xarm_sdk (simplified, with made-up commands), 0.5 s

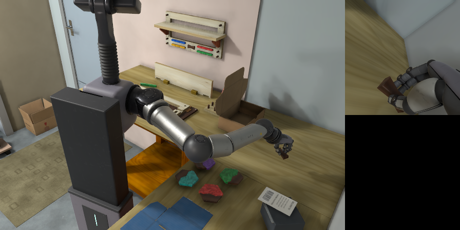R 270 -660 990, 12 -16 -98, 69 -69 20, 9, tips 13 28 104, 20 51 105, 6 49 106, -8 36 47. Base. Camera -745 -623 1728, 77 35 -53, 42 -91 1
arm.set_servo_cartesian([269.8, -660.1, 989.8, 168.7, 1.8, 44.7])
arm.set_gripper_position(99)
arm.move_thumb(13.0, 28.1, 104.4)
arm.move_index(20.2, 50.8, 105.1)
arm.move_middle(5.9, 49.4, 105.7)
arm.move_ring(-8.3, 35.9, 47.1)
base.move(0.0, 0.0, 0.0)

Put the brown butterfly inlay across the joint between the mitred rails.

arm.set_servo_cartesian([269.9, -662.7, 1012.5, 163.6, 2.3, 85.8])
arm.set_gripper_position(0)
arm.move_thumb(14.7, 43.2, 99.4)
arm.move_index(19.2, 44.7, 103.1)
arm.move_middle(5.0, 40.5, 101.8)
arm.move_ring(-8.3, 35.5, 47.1)
base.move(0.1, -0.2, 0.0)
